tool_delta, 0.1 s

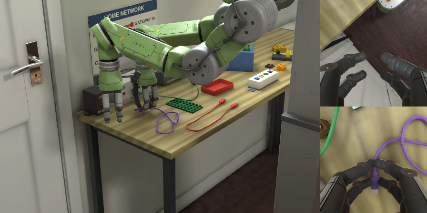R -67 725 1591, 0 100 0, 52 0 -86, 0, tips 18 -4 147, 18 7 146, -18 14 146, -18 -10 145. L -156 632 1325, 0 100 -1, 16 -1 -99, 25, tips 18 20 147, 18 -20 147, -18 -20 147, -18 20 146. Base. Camera 756, -1 42 91, 100 2 0

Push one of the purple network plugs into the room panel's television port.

R520496501500500529500t501536473i500454460m500454466r500543466 L540463507501500498499t500500500i500500500m500500500r500500500 B500500500
